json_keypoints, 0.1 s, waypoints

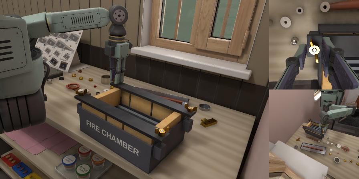R 678 99 156, -1 1 -100, -8 -100 -1, 26. Base. Camera 55 -408 463, 76 50 -41, 57 -82 6
{"arm": {"points": [678.3, 98.0, 276.5, 679.5, 121.7, 156.6, 675.7, 75.7, 156.3]}, "base": [0.0, 0.0, 0.000]}

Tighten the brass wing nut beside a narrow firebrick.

{"arm": {"points": [678.1, 98.1, 276.5, 679.2, 122.3, 156.6, 675.3, 75.2, 156.4]}, "base": [-0.3, -0.2, -0.001]}
